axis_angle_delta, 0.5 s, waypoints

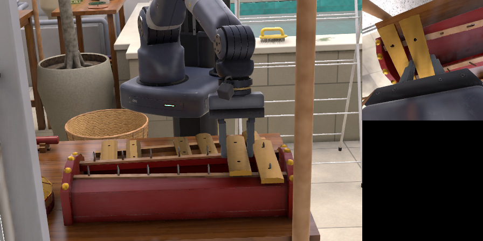R 543 454 111, 15 7 -99, 45 -89 0, 43. Base. Camera 1581 895 585, -83 -45 -34, -47 88 -5

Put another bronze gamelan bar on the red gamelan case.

position: 0.0 0.0 -1.1; gripper: 2.3
base: 0.0 0.0 0.0
